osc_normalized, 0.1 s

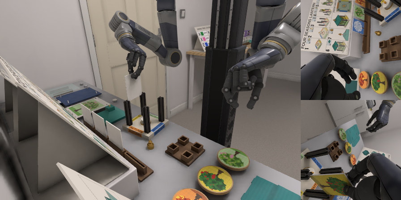R 382 -136 999, 46 11 -88, -16 99 4, 0, tips 16 40 124, 24 53 125, 7 53 125, -10 42 56, -22 42 51. L 360 259 986, 42 22 -88, -58 81 -8, 22, tips 15 -28 124, 23 -65 125, 6 -65 125, -10 -40 66, -21 -39 60. Base. Camera 814 391 1204, -63 -65 -42, -69 72 -6

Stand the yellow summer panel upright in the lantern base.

[0.000, 0.000, 0.000, 0.000, 0.000, 0.000, 0.99, 0.000, 0.000, 0.000, 0.000, 0.000, 0.000, 0.000, 0.000, 0.000, 0.000, 0.000, 0.000, 0.000, 0.000, 0.000, 0.000, 0.000, 0.000, 0.000, 0.000, 0.000, 0.54, 0.000, 0.000, 0.000, 0.000, 0.000, 0.000, 0.000, 0.000, 0.000, 0.000, 0.000, 0.000, 0.000, 0.000, 0.000, 0.000, 0.000, 0.000]
